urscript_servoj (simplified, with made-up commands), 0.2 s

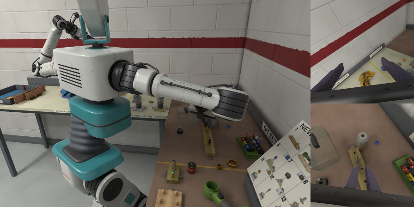R joints 62 78 -84 125 -136 55 58, 472 -324 64, 55 3 -83, 6 -100 0, 21. L joints -27 72 93 131 -96 96 11, 359 482 467, 88 15 -45, 4 -97 -24, 128. Torso joints 328. Base. Camera -379 -713 564, 69 62 -38, 66 -75 -2
right: servoj([1.0896, 1.3601, -1.4640, 2.1893, -2.3689, 0.9649, 1.0129])
right: rq_move(214)
left: servoj([-0.4774, 1.2570, 1.6305, 2.2851, -1.6706, 1.6686, 0.1895])
left: rq_move(0)
set_torso([0.328])
set_base([0.000, 0.000, 0.0000])

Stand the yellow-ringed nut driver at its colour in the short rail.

right: servoj([1.0961, 1.3550, -1.4612, 2.1868, -2.3547, 0.9787, 1.0036])
right: rq_move(255)
